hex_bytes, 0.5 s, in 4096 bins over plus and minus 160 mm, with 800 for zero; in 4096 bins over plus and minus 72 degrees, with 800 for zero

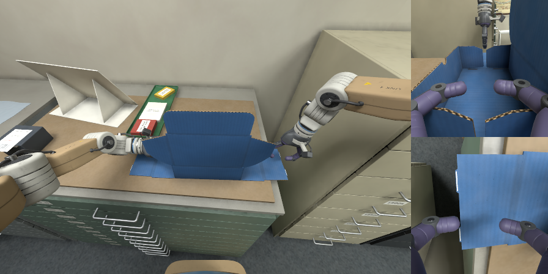R 281 509 377, -20 98 1, -98 -20 5, 45, tips 0 -31 130, 0 31 131. L -76 455 390, 100 7 3, 3 0 -100, 30, tips 0 24 130, 0 -23 130. Base. Head 0 46. Camera 553, 0 72 70, 100 0 0

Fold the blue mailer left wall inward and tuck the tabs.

7D080598A7A58047EEA34800800800800800800800800800800800800BE7800800800800800800800800800800800
